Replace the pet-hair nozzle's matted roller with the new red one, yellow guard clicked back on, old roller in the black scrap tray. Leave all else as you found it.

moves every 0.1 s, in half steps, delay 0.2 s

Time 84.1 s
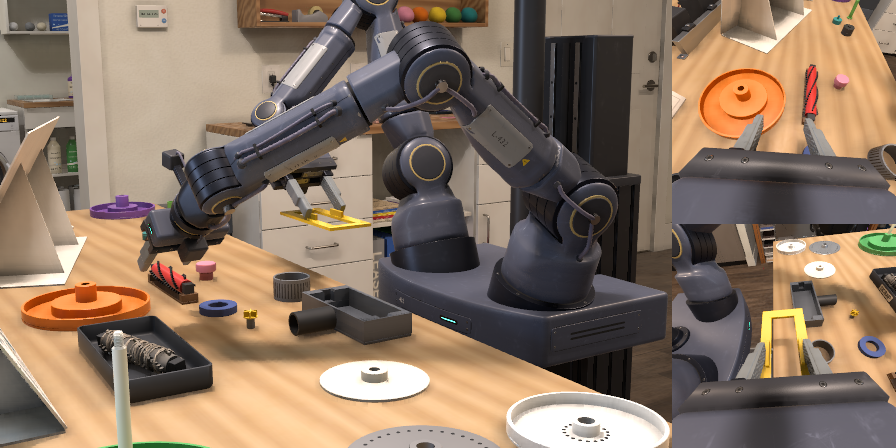C511 R494567617540558429413500451053e516477690 L432579585456561566583500555058e528506542

L501498591501508502500
L502498564501506502500
L502498540
L503498519500502500500
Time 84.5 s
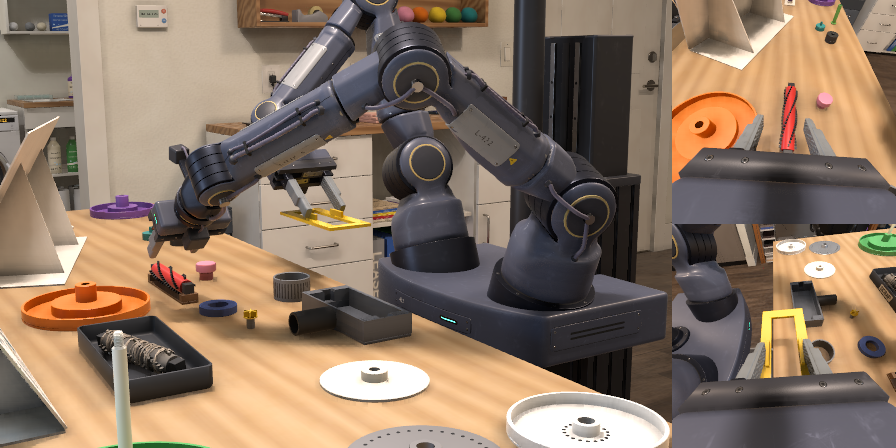C511 R494567617540558429413500451053e516477690 L432579605460560569587500550058e523507550

hold
hold
L502498499
hold
hold
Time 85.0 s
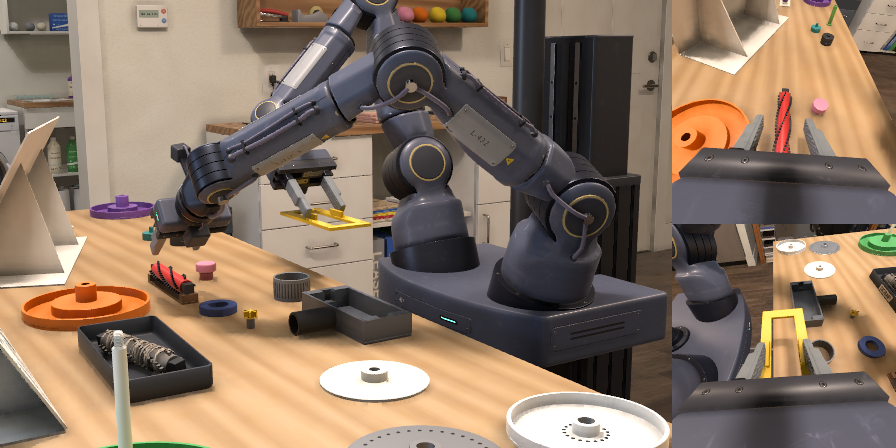C511 R494567617540558429413500451053e516477690 L432579607461560569587500549058e523507551

hold
hold
hold
L503498497
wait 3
L498510507
L494524518497500500500
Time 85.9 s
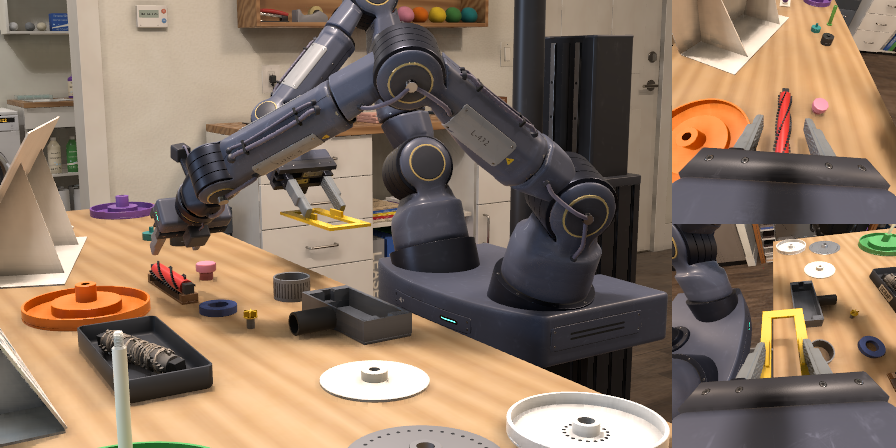C511 R494567617540558429413500451053e516477690 L432579607461560569587500549058e523507551

L488540529495500497500
L486548533495500497500
L491544526496500498500
L496536514
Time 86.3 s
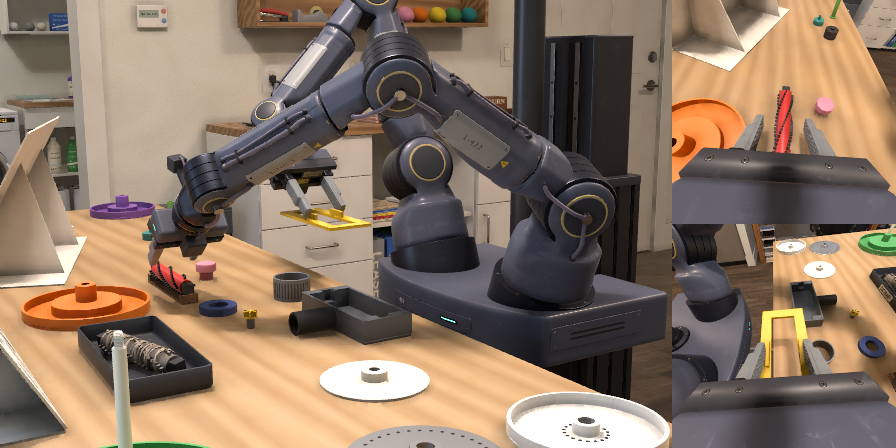C511 R494567617540558429413500451053e516477690 L429587613462563568587500549058e518511555

L501528504
L503522500
L502512499499500498500
hold
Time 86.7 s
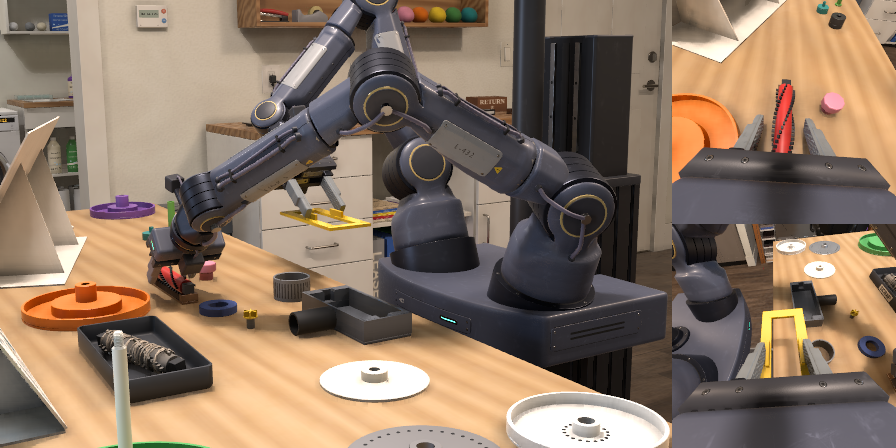C511 R494567617540558429413500451053e516477690 L428594614462564567587500549058e515515556

hold
L503498500501500502460
L503498500501500502460
L502498499500500500460
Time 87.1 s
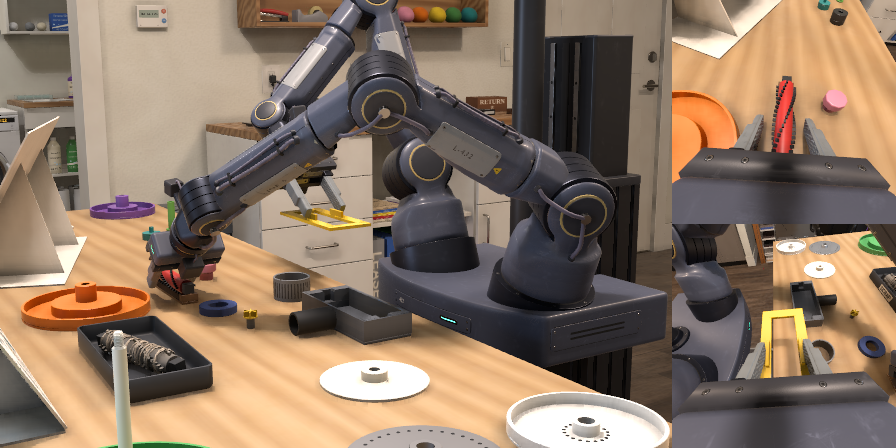C511 R494567617540558429413500451053e516477690 L428594614463564567587500549058e515515557

L502498499500500500460
L503498500500500500465
hold
L503496500
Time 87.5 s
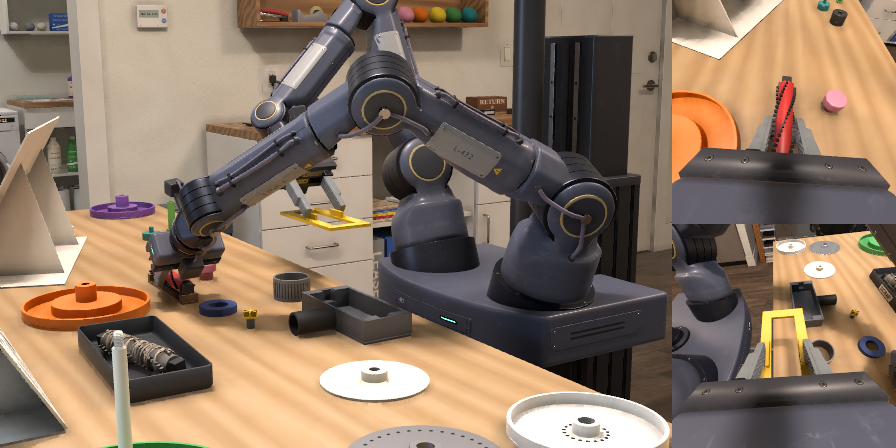C511 R494567617540558429413500451053e516477690 L428594614463564567587500549032e515515557

L502482499
L503464497
L509442495498500501500
L519432489
L539440475499500498500
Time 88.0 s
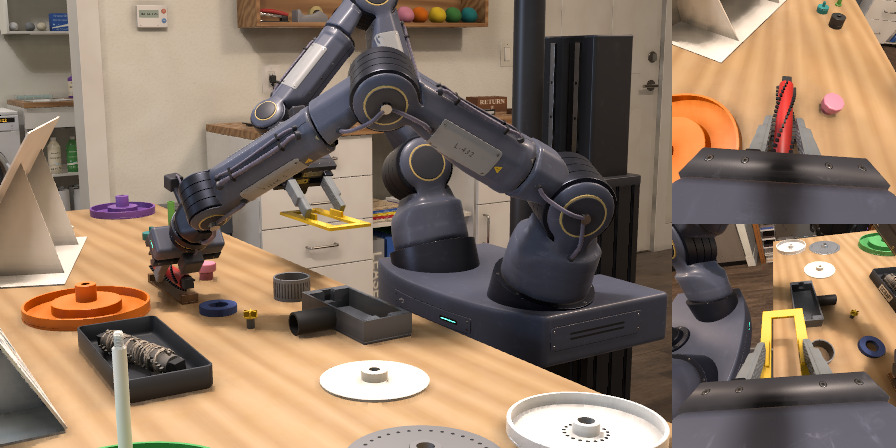C511 R494567617540558429413500451053e516477690 L429589614463564567587500549032e517511557

L557458462499500498500
L575478450499500498500e557458452
L586492441499500498500e563464444
L589498441
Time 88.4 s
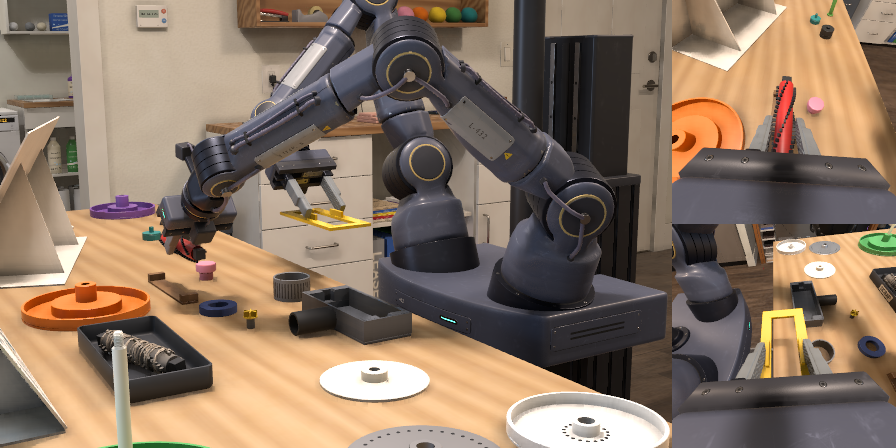C511 R494567617540558429413500451053e516477690 L438578608462565566587500549032e528500551

L592498441499502498500
L590498440497502497500
L590500440
L590502440
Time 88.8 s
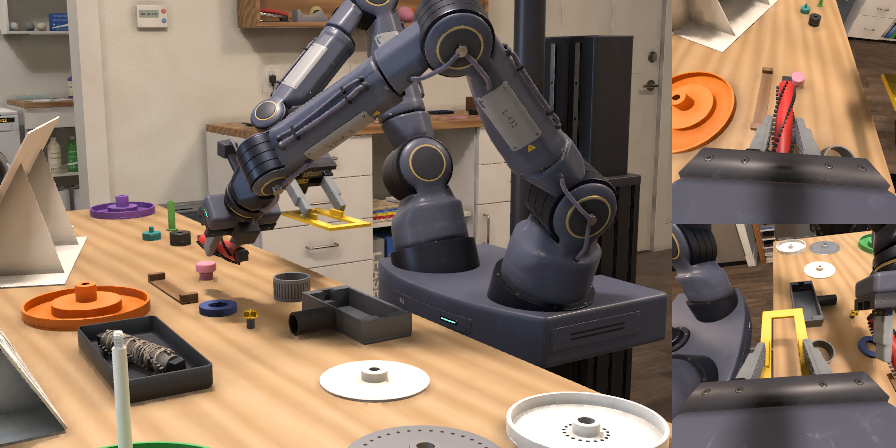C511 R494567617540558429413500451053e516477690 L457578596463566565587500549032e543493542

L592500438497500500500
L587500442
L587502442499502498500
L589508441499502498500
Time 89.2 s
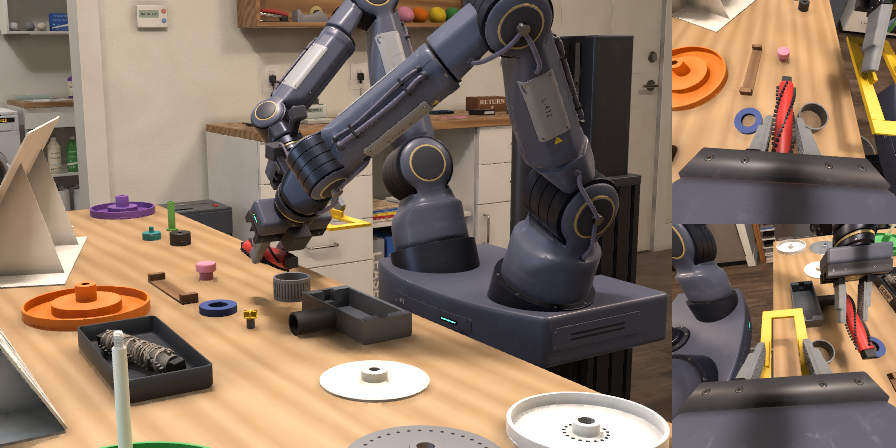C511 R494567617540558429413500451053e516477690 L476578583463567564587501549032e559488536

L589514441497500497500
L581520447
L569524455
L551522465
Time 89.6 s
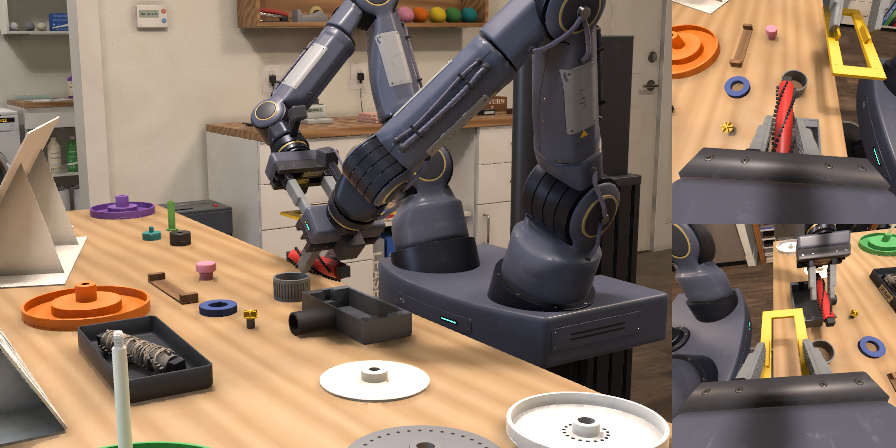C511 R494567617540558429413500451053e516477690 L494580570464569563587500550032e572485535

L532514479499502498500
L514506491
L504502499
hold
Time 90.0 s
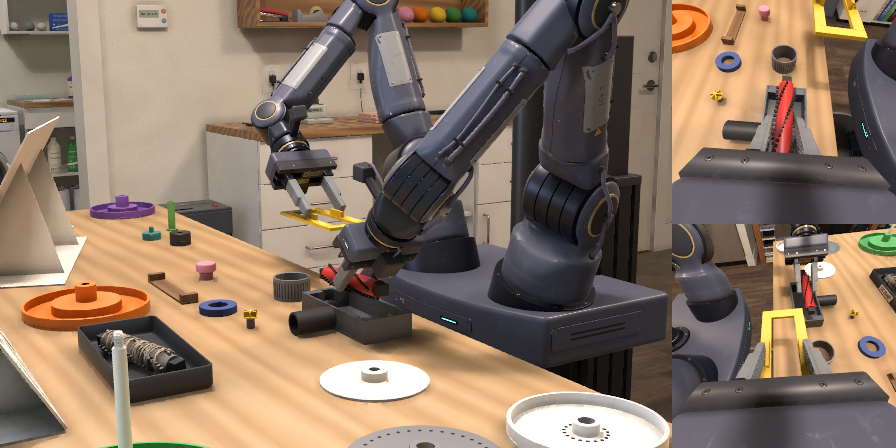C511 R494567617540558429413500451053e516478690 L504584564465569563587500549032e575485534

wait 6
L501498502
hold
hold
L501502502
L503506500498500501500
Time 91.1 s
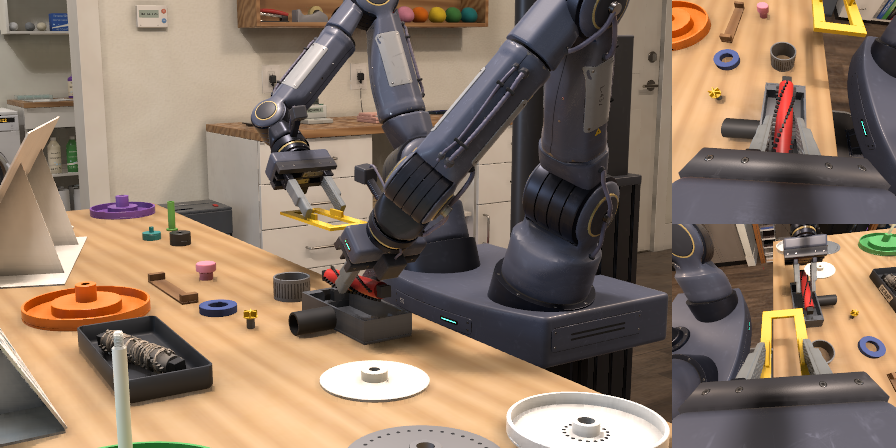C511 R494567617540558429413500451053e516477690 L504585564465569563587500549032e575485534

L503510500
L503510500
L501510502499498498500
L501510502
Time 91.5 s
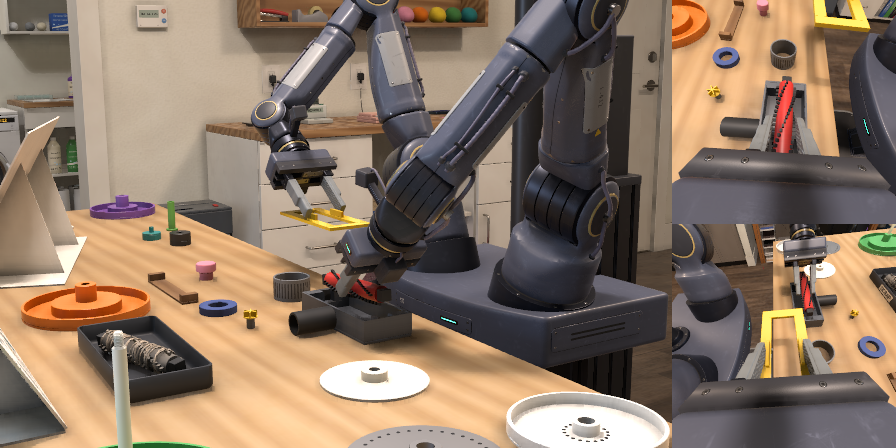C511 R494567617540558429413500451053e516478690 L504587564465570563587500549032e574486533

L501510502500500500500
L500508503
L498504507
L499502508501500502500
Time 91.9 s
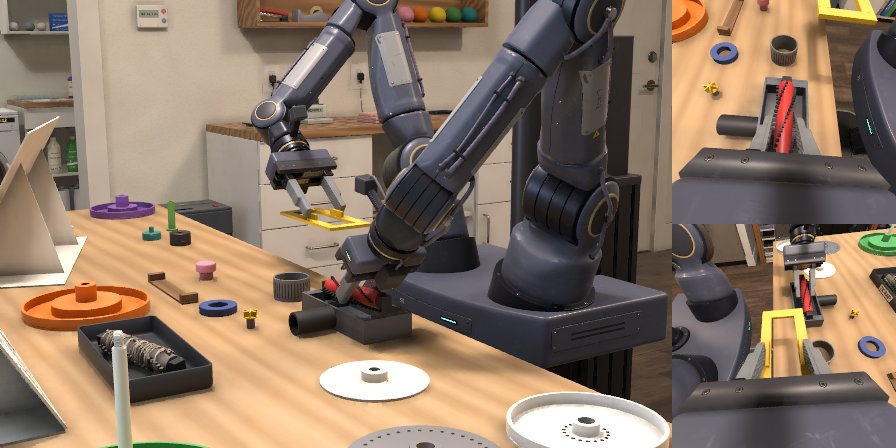C511 R494567617540558429413500451053e516478690 L503589564465570562587500549032e573487532

L500506506505500503500
L500508503507500505500
L500508500507500505500
L500508500505500503500
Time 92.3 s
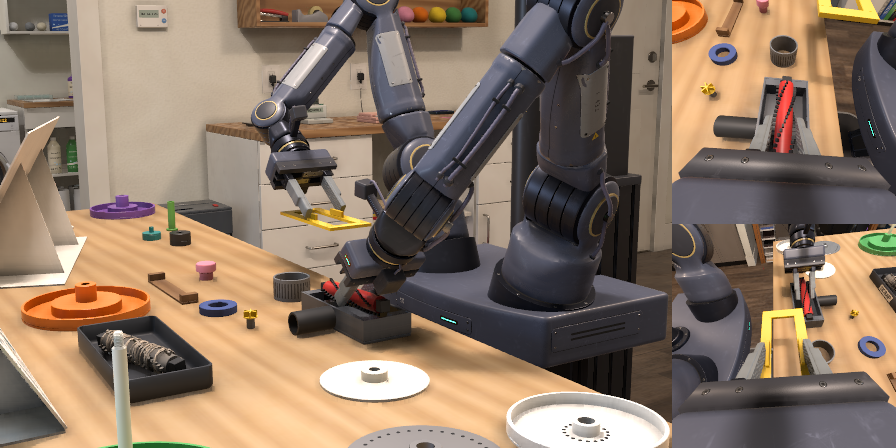C511 R494567617540558429413500451053e516478690 L503590565463567564587500549032e572488530

L501510502
L503510500501500502500
L503510500
L501510502
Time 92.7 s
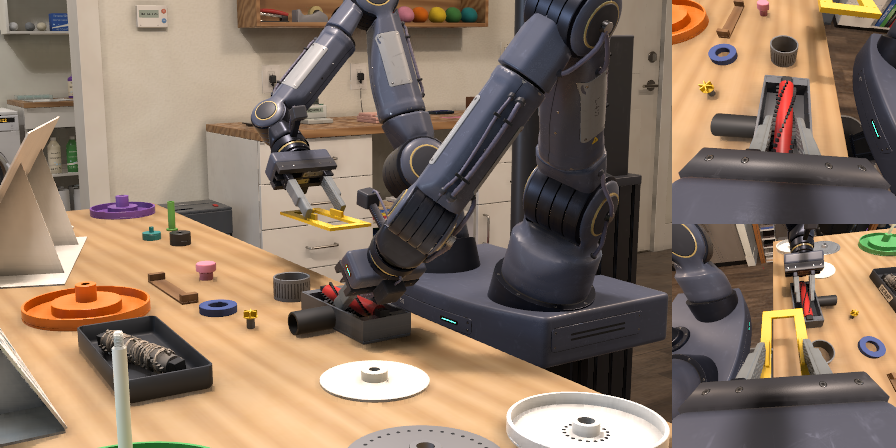C511 R494567617540558429413500451053e516477690 L503593565462565566587500549032e571491527

L501508502
hold
hold
hold
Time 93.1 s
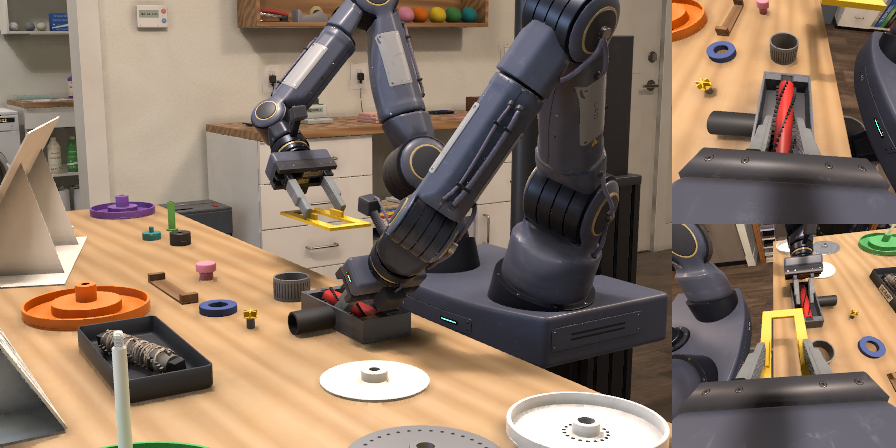C511 R494567617540558429413500451053e516477690 L503594565462564567587500549032e570492526

L503502500499500498510
L503502500499500498507
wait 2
L501500502
hold
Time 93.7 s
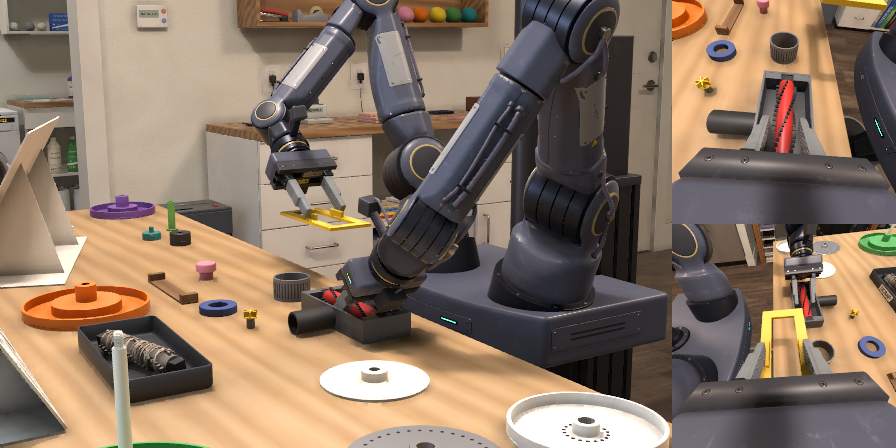C511 R494567617540558429413500451053e516478690 L503594565462564566587500549041e570492526

hold
hold
L501492502
L501478502
L502462499
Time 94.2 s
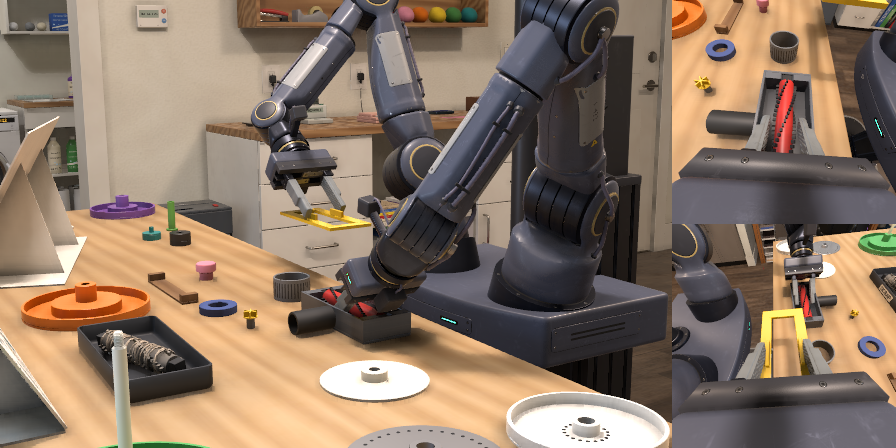C511 R494567617540558429413500451053e516478690 L503595565462565566587500549039e570492526

L503446495
L510444484501500502540
L523450462501500502540
R500500494 L536462441504500502540
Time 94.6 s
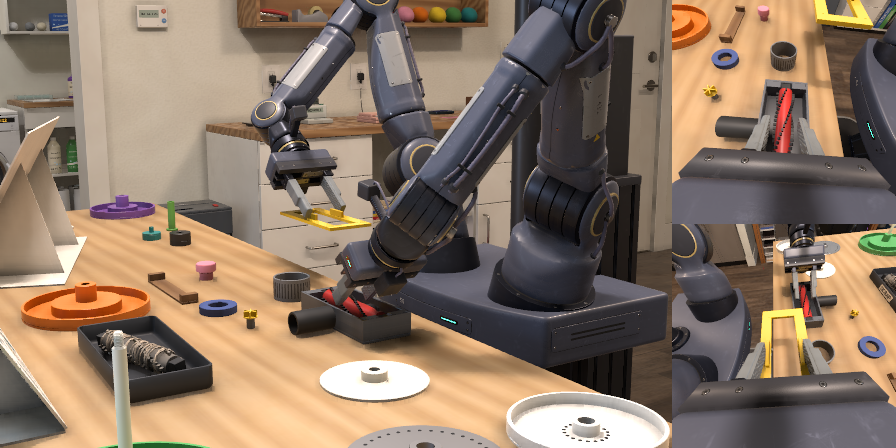C511 R494567617540558429413500451053e516477690 L503586564462565566587500549039e576486532

R500504482 L545466423504500502540
R501510460 L549468415504500502538
R500516438501500502500 L550470414
R500522419 L550470416503500500500
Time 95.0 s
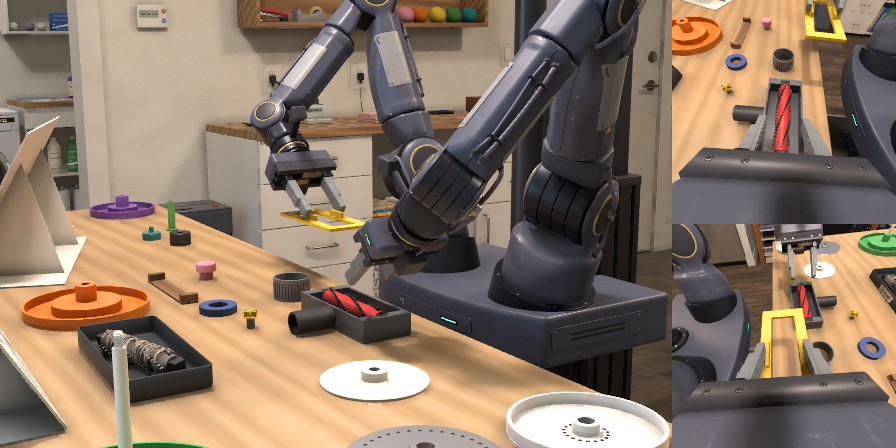C511 R493568614540558429413500451053e513478689 L511577551461563567587500550064e584484535

R499524412501500502500 L545472423
R498524410501500502500 L540476435501502502500
R499522418501500502500 L526484457
R500518435501502502500 L516492476501500502500
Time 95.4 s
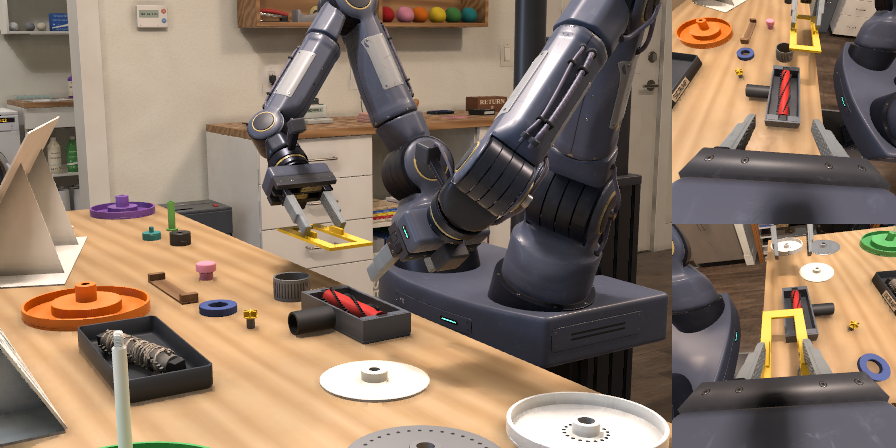C511 R493573597540559430413500450053e500481680 L521571533461562568587500550080e587484535

R499510459501502502500
R499504477 L503498500
hold
hold
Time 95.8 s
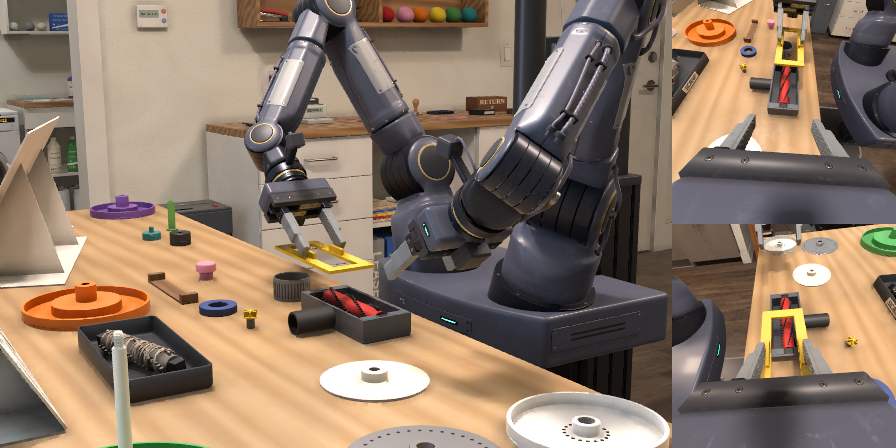C511 R493576584540560431413500450053e494484673 L524570528460561569587500549080e587484534

hold
R501500502
hold
hold
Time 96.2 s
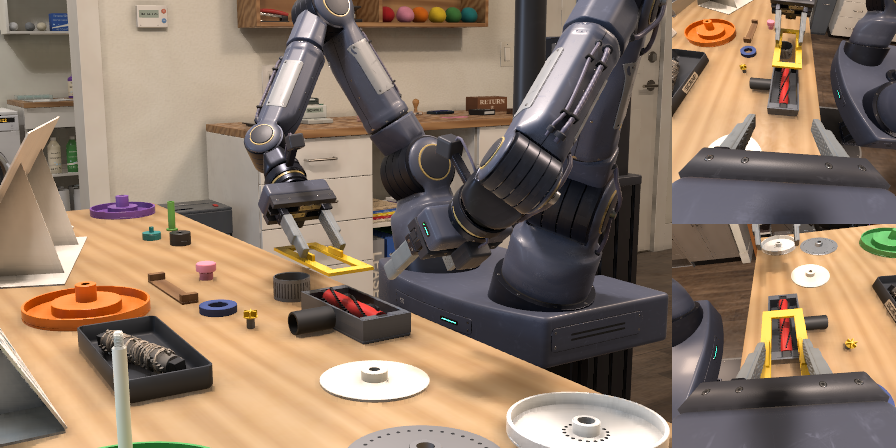C511 R493576584539560431413500451053e493484673 L524570528461561569587500549080e587484534

hold
R508500488
R518504469501500502500
R533508443
R544512424501500502500
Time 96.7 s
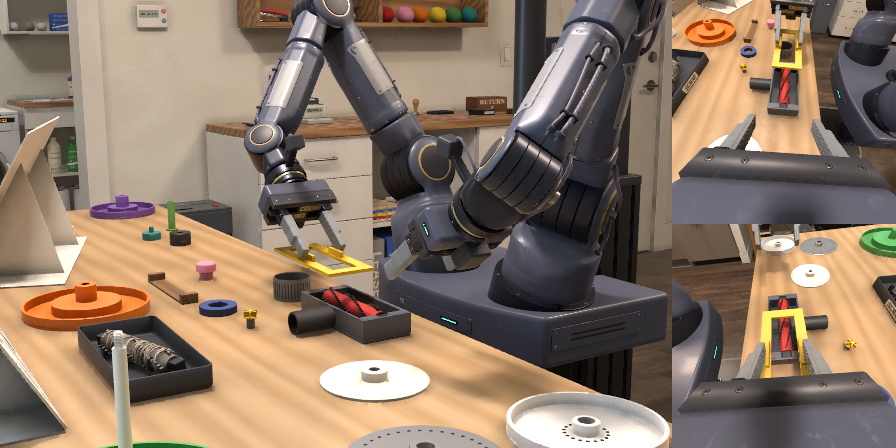C511 R494577582539560431413500451053e492484671 L524570529461561569587500549080e587484534

R545512423501500502500
R538512434501500502500
R525514458501500502500
R513518476
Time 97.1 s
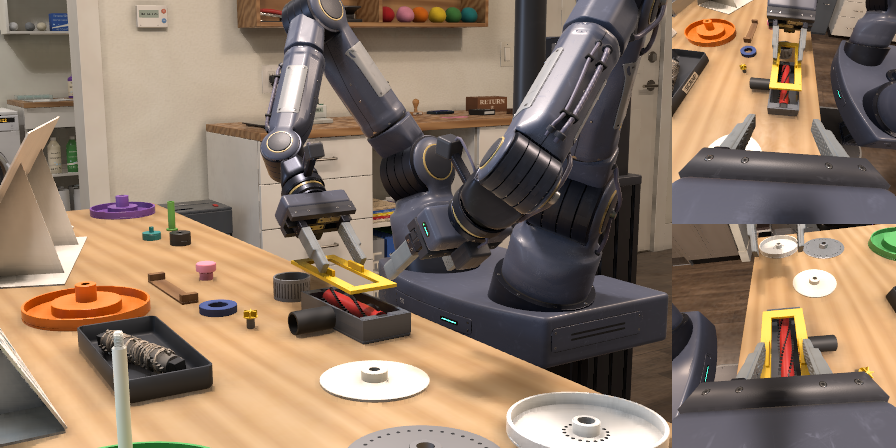C511 R503579566539562432413500450053e489487659 L524570528461561569587500549080e587484534

R504520492
R502520499
R500514506
R498506507
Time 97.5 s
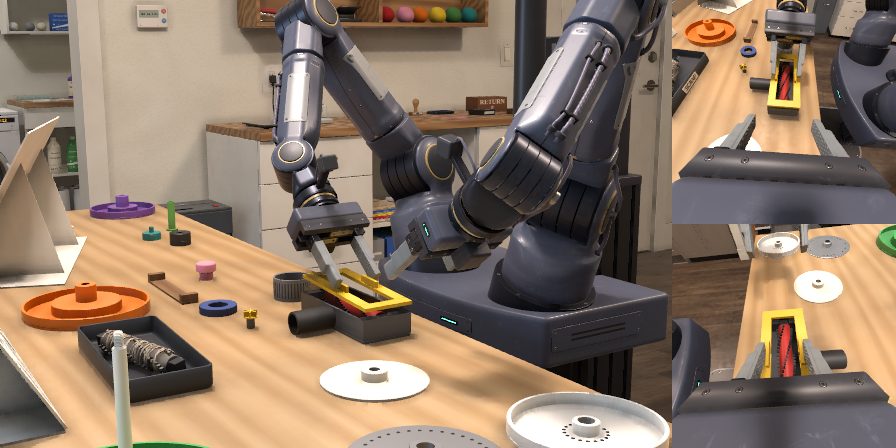C511 R505584561539563432413500450053e485490654 L524570528461561569587500549080e587484534

R498500507
R500500506
R500502506496500498500
R501504504495500497500
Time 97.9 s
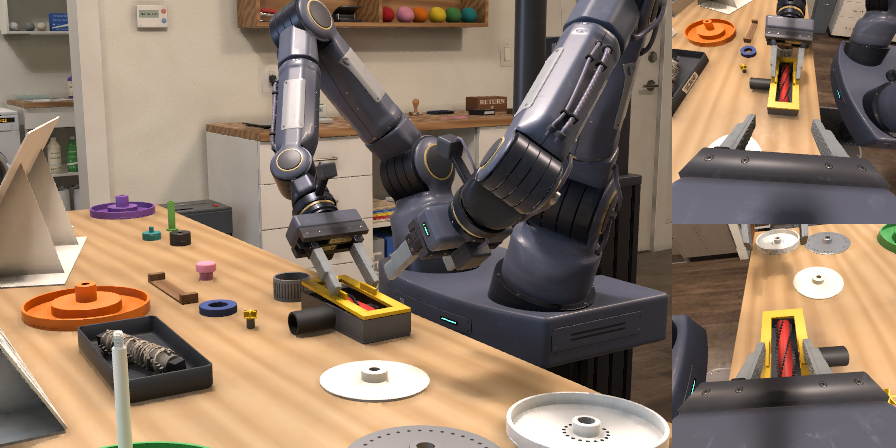C511 R505585562539563432413500450053e485491655 L524570528461561569587500549080e587484534

R500504503492500496500
R501504502492500496500
R500508503
R501512502
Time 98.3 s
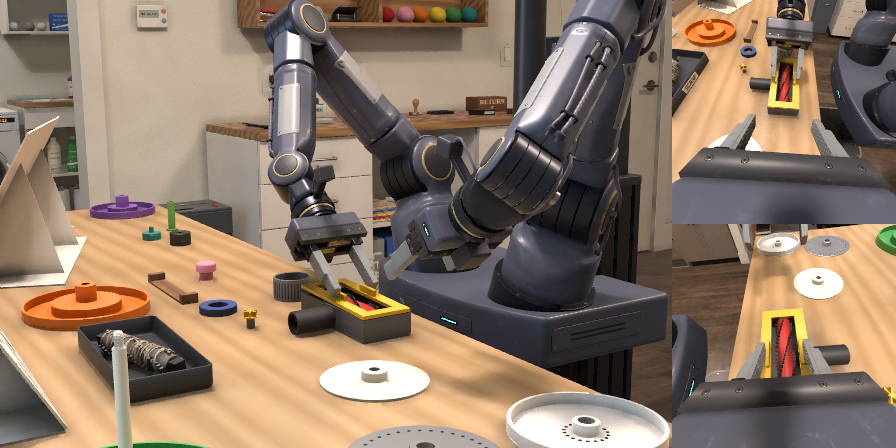C511 R505586563540559430413500450053e480494657 L524570528461561569587500549080e587484534

R501518502
R501522502
hold
hold
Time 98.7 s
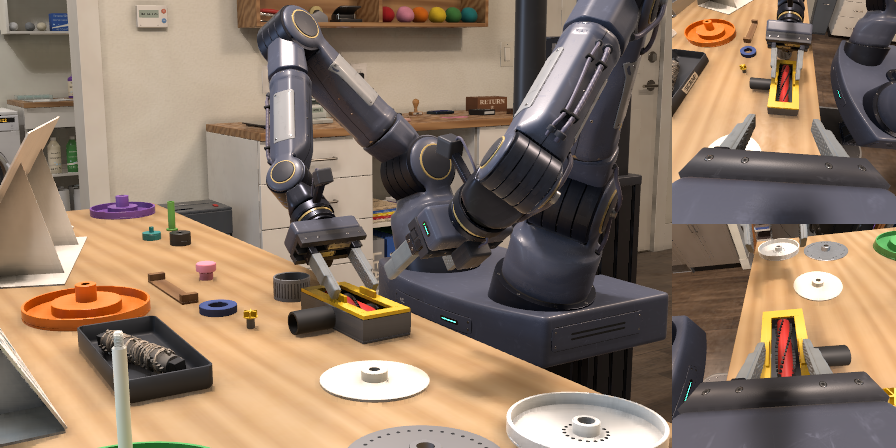C511 R505587563541556428413500450053e478496657 L524570529461561569587500549080e587484534

R501512502
R501504502
R501498502
R501494502
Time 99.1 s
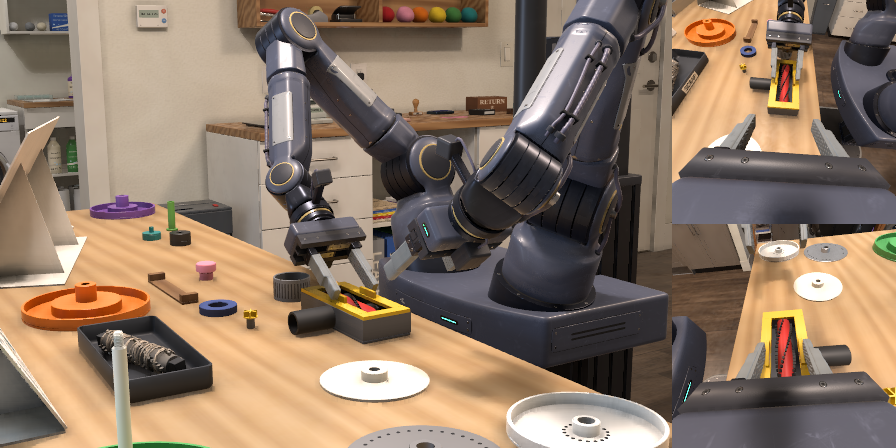C511 R505587563541556428413500450053e478496658 L524570528461561569587500549080e587485534

R501492502
hold
hold
hold
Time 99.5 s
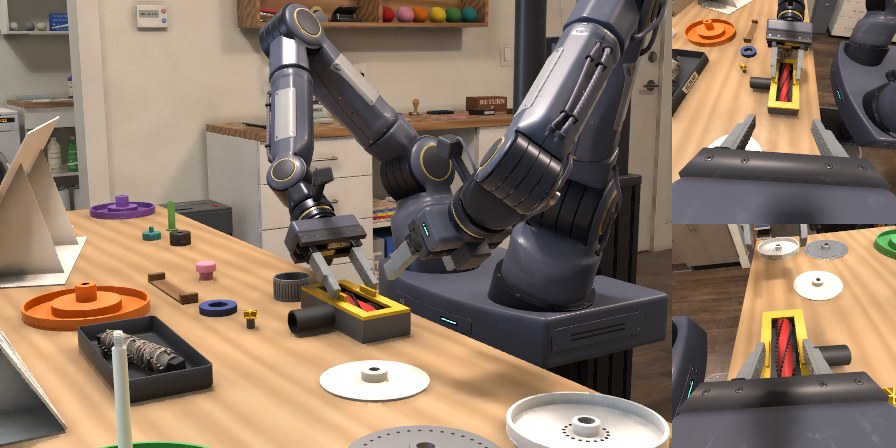C511 R505586562540558429413500450053e480494657 L524570528461561569587500549080e587484534

hold
hold
hold
R501500502
R501504502500500500523
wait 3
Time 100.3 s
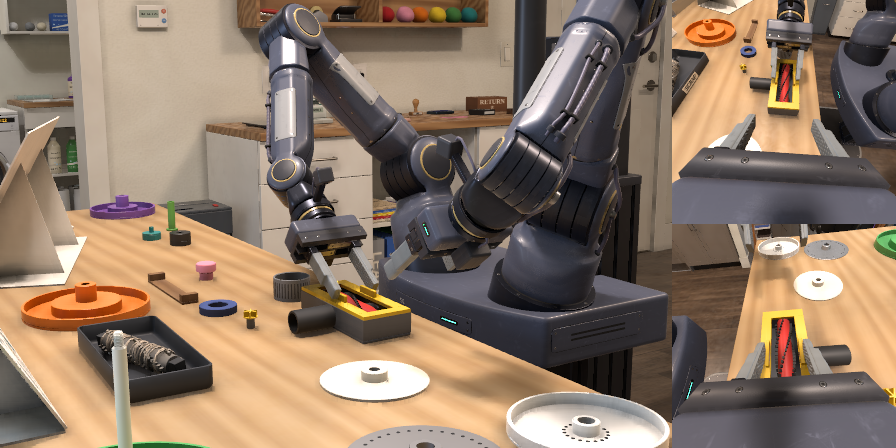C511 R505586562541558429413500450053e479495657 L524570528461561569587500549080e587484534

hold
hold
R500496503
R500482503
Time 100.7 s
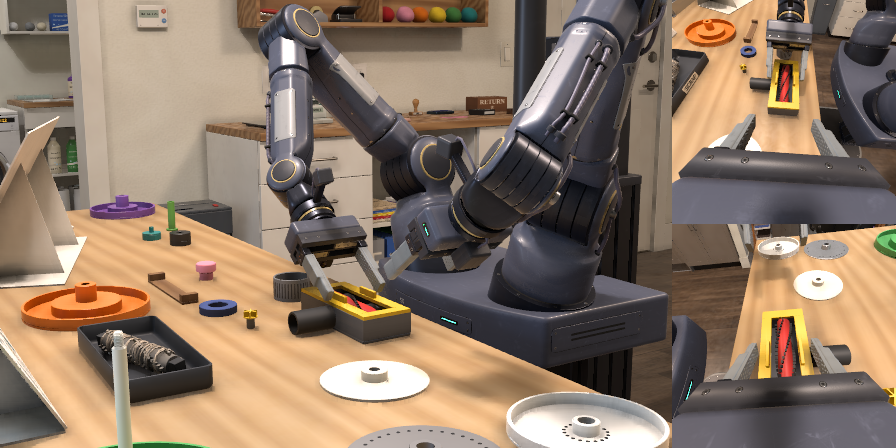C511 R505587562540558429413500450076e479495657 L524570528461561569587500549080e587484534

R500466506500500500504
R493454519
R480448538
R468448561
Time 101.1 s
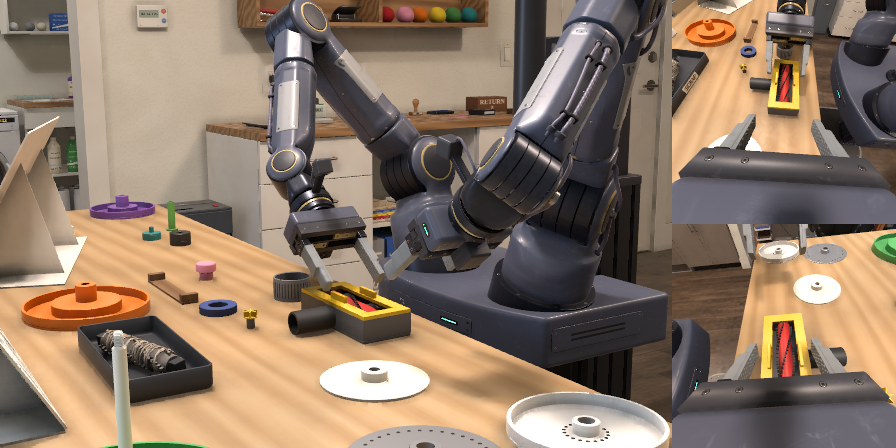C511 R504581564540558429413500450076e485490660 L524570528461561569587500549080e587484534

R459454579
R456458581
R460464573
R471474553
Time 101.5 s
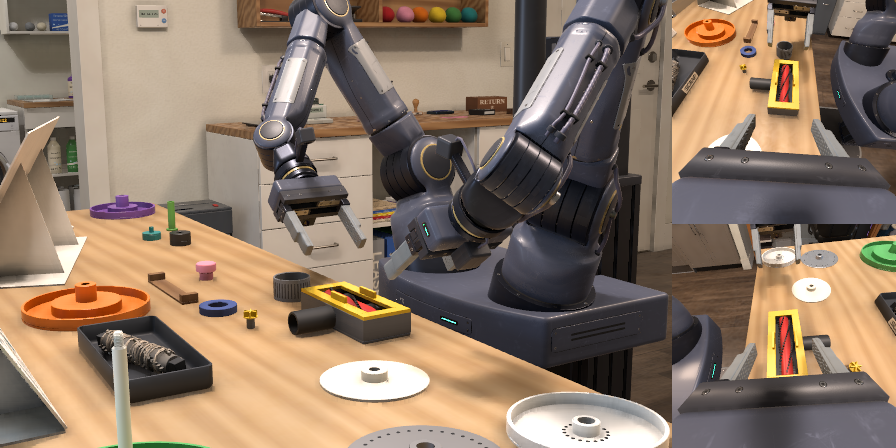C511 R495570579540558429413500451080e495483673 L524570529461561569587500549080e587484534

R483484533
R493492516
hold
hold
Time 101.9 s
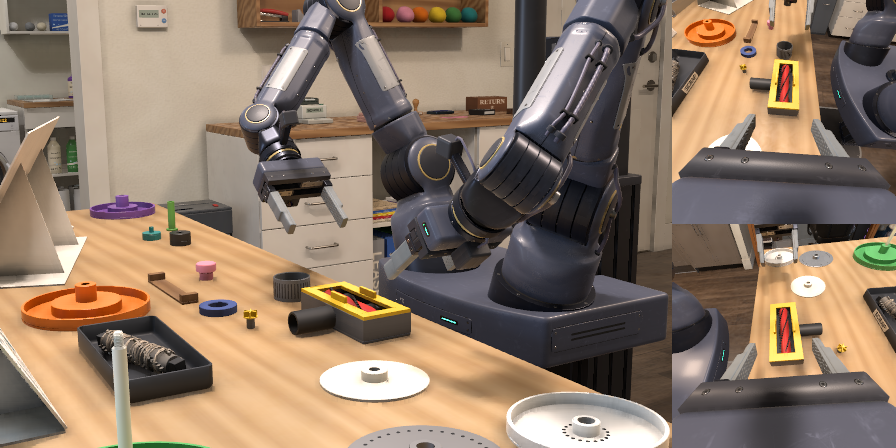C511 R491567586540558429413500450080e499481678 L524570528461561569587500549080e587484534

hold
hold
hold
hold
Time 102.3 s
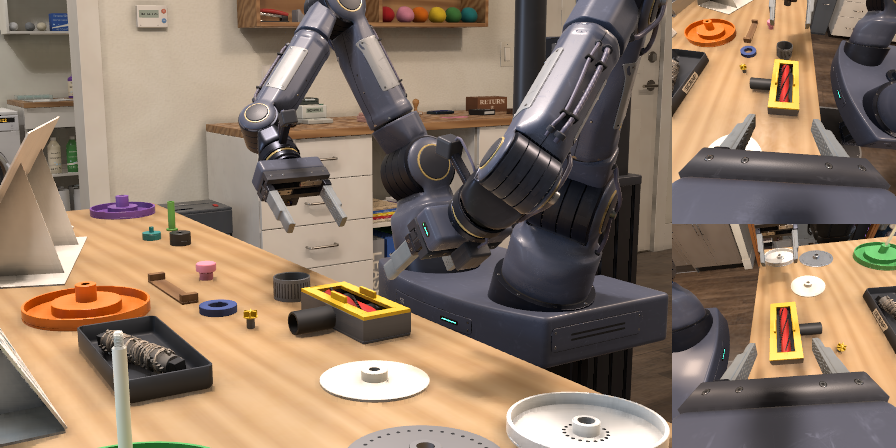C511 R491567586540558429413500450080e499481678 L524570528461561569587500549080e587484534

hold
hold
hold
hold
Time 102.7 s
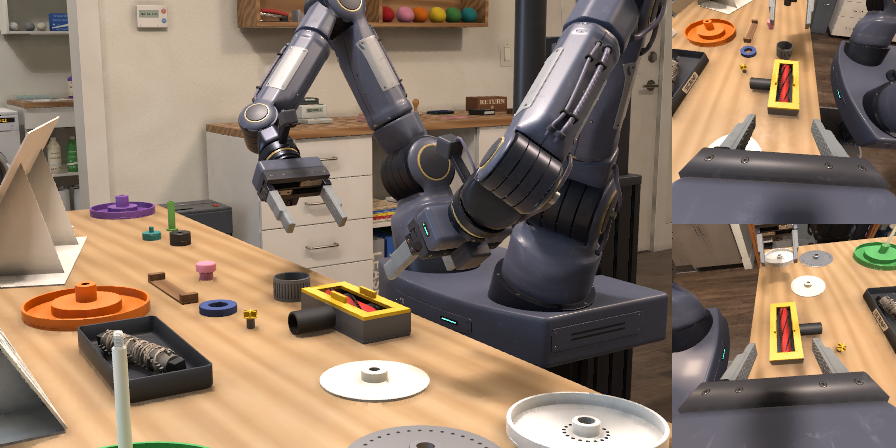C511 R491567586540558429413500450080e499481678 L524570528461561569587500549080e587484534

done
